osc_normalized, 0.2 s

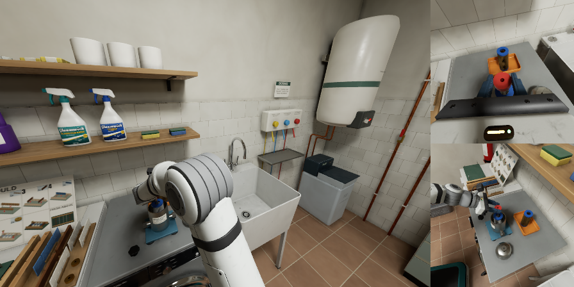R 682 276 248, 82 3 -57, 3 -100 0, 39. Camera 14 127 721, 91 -23 -33, -25 -97 0

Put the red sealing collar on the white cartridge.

[-0.001, -0.004, -0.126, 0.000, 0.000, 0.000, 0.98]
